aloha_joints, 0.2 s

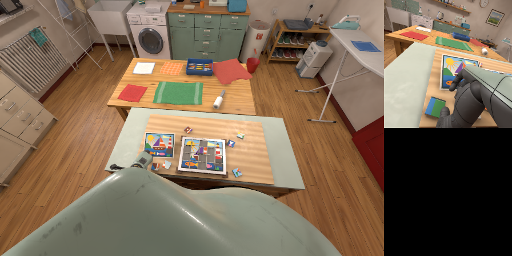R joints -101 1 97 -35 -75 90, 93 508 48, -11 31 -94, 94 34 0, 28, tips 22 23 129, 22 89 131, 8 52 89, -14 48 80. Torso joints 744. Base. Head 46 55. Camera 80 52 912, 39 41 -82, 72 -69 0
[-1.757, 0.009, 1.689, -0.612, -1.309, 1.569, 0.24, 0.022, 0.023, 0.129, 0.022, 0.089, 0.131, 0.008, 0.052, 0.089, -0.014, 0.048, 0.080, 0.744, 0.000, 0.000, 0.000, 0.804, 0.968]

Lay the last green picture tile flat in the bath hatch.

[-1.763, 0.024, 1.647, -0.573, -1.222, 1.497, 0.25, 0.022, 0.023, 0.129, 0.022, 0.089, 0.131, 0.008, 0.053, 0.088, -0.014, 0.048, 0.080, 0.744, 0.000, 0.000, 0.000, 0.802, 0.968]
